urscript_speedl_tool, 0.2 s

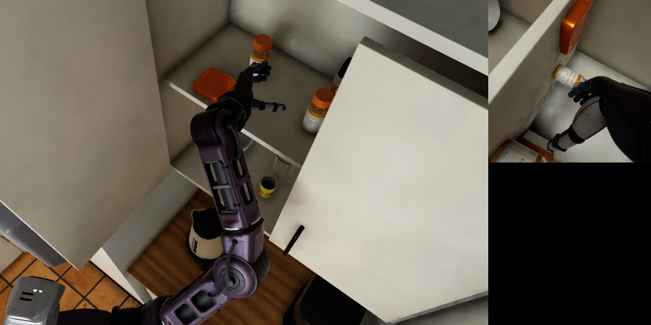R 112 576 519, 88 31 36, -38 0 93, 74, tips 13 -4 104, 18 82 105, 3 82 106, -11 83 102, -23 83 89. Camera 2359, 8 86 51, 100 -9 0

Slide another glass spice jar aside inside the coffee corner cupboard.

speedl(in_tool([-0.030, -0.166, 0.072, 0.42, 0.01, 0.14]), a=5)
rq_move(20)
set_thumb([0.000, 0.000, 0.000])
set_index([0.000, 0.000, 0.000])
set_middle([0.000, 0.000, 0.000])
set_ring([0.000, 0.000, 0.000])
set_little([0.000, 0.000, 0.000])
